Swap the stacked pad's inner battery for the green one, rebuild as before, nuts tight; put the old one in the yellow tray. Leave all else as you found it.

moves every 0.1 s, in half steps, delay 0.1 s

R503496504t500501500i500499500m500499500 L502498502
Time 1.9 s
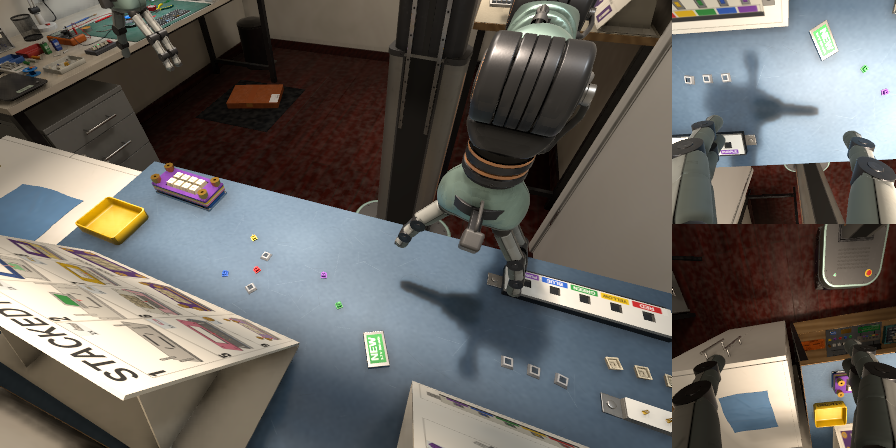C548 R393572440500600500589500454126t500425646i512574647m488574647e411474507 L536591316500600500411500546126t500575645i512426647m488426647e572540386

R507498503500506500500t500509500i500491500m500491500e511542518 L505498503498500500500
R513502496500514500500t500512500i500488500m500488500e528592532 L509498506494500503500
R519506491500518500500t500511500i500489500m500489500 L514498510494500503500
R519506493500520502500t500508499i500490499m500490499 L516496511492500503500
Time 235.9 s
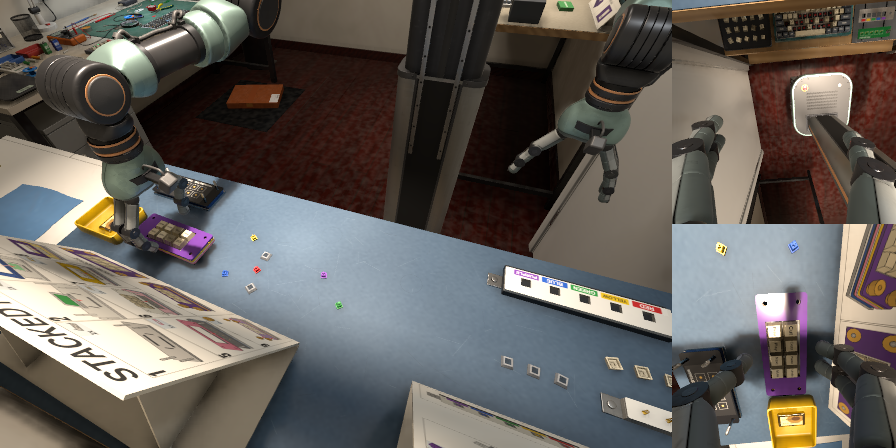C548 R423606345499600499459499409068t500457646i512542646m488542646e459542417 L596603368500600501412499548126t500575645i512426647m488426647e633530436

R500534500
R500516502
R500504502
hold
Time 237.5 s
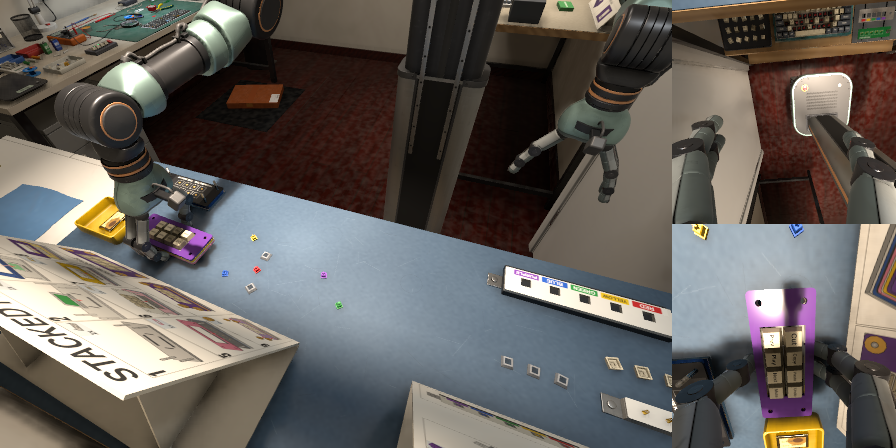C548 R423613345499600499459498409054t500464645i512535647m488535647e460542416 L596603368500600501412499548126t500575645i512426647m488426647e633530436

Rt500514497i500488498m500488498
R502496502
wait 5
R500496502
hold
hold
hold
R502484502
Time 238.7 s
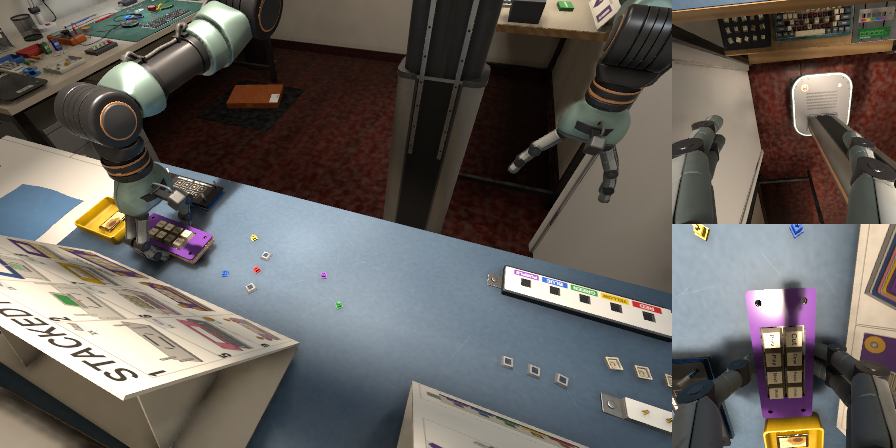C548 R423612345499600499459498409053t500465645i512535646m488535646e460542416 L596603368500600501412499548126t500575645i512426647m488426647e633530436

R502470502
R500462502
R501456504
R500460510
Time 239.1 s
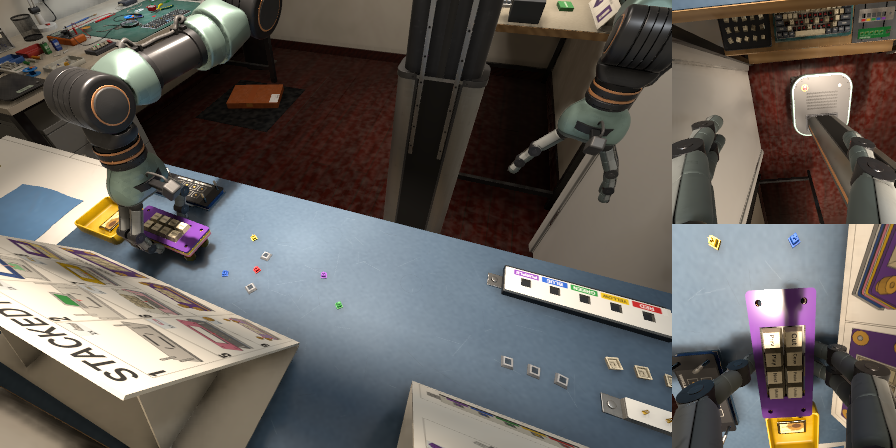C548 R423606345499600498459498409053t500465645i512535646m488535646e459542417 L596603368500600501412499548126t500575645i512426647m488426647e633530436

R500472520
R498484537
R495494554500498500500
R492498570
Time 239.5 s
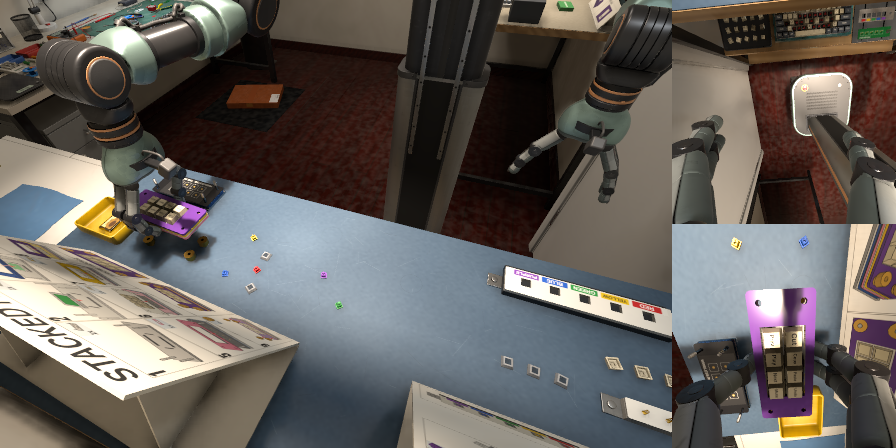C548 R422601351499600499460498409053t500465645i512535646m488535646e457543422 L596603367500600501412499548126t500575645i512426647m488426647e633530436

R492498583500498500500
R491498587500498500500
R493498585500498500500
R494498572500496498500
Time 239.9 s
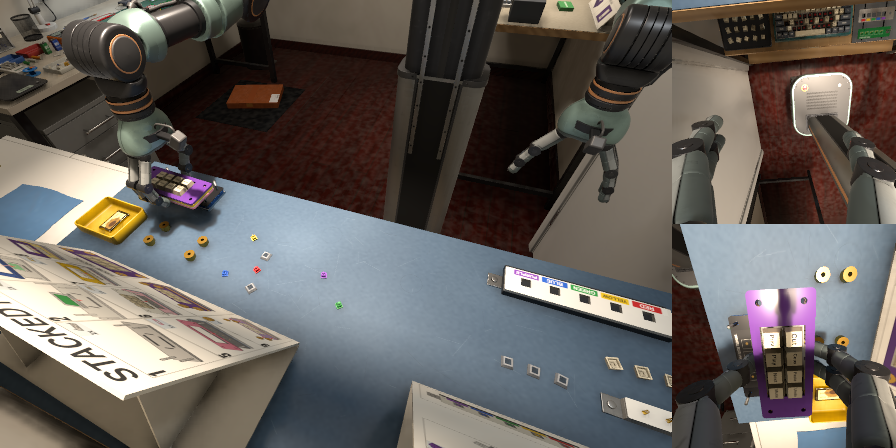C548 R420601369499600498461498408053t500465645i512535646m488535646e452542440 L596602368500600501412499548126t500575645i512426647m488426647e633530436

R495500552
R497512531
R499522516
R501516504
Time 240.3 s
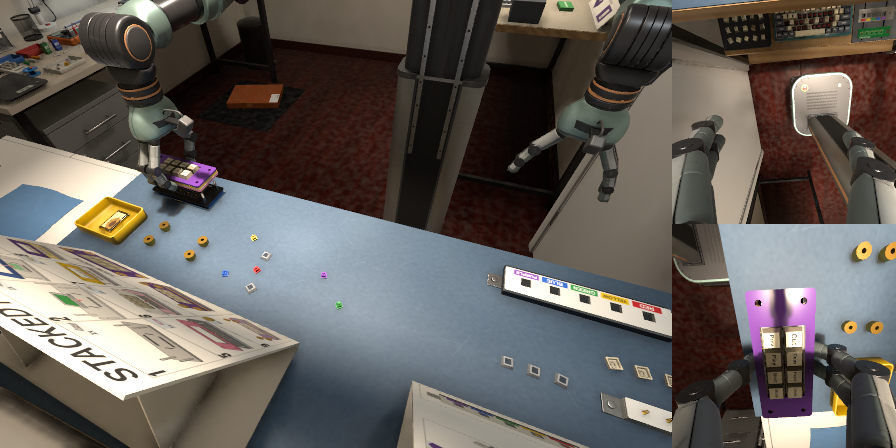C548 R419603379500600498463498407053t500465645i512535646m488535646e447537453 L596602368500600501412499548126t500575645i512426647m488426647e633530436

hold
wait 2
R502498502
R500500502
R500502502
